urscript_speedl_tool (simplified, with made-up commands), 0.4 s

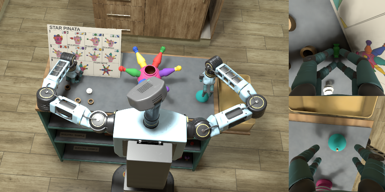R 408 1582 1040, 0 100 0, 3 0 -100, 84, tips 19 -50 131, 19 50 131, -19 49 131, -19 -50 131. L -339 1671 1138, 5 99 10, 51 -11 86, 12, tips 19 13 130, 19 -15 131, -19 -7 128, -19 7 128. Base. Camera 2566, 3 85 52, 100 -4 0

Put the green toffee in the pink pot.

right: speedl(in_tool([0.000, 0.000, 0.000, 0.00, 0.00, 0.00]), a=5)
right: rq_move(64)
right: set_thumb([0.000, 0.000, 0.000])
right: set_index([0.000, 0.000, 0.000])
right: set_middle([0.000, 0.000, 0.000])
right: set_ring([0.000, 0.000, 0.000])
left: speedl(in_tool([-0.083, 0.060, -0.155, 0.02, -0.10, -0.01]), a=5)
left: rq_move(255)
left: set_thumb([0.000, 0.000, 0.000])
left: set_index([0.000, 0.000, 0.000])
left: set_middle([0.000, 0.000, 0.000])
left: set_ring([0.000, 0.000, 0.000])
set_base([0.000, 0.000, 0.000])
